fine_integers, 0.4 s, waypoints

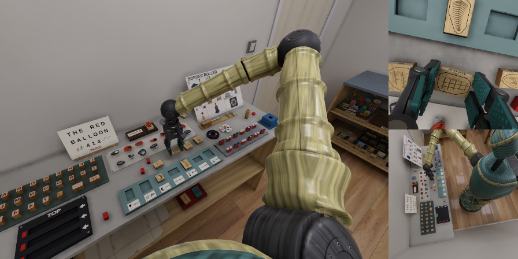R 633 -359 59, 0 0 -100, 21 98 0, 48. Base. Head -40 40. Camera 115 -55 681, 59 -49 -64, -64 -77 0
63312,-35910,5942,-3349,-31235,-61,4809,0,0,0,-6964,7005

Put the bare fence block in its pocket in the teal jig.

57293,-30841,6120,-2159,-31305,7,3882,5,0,3,-6957,7006
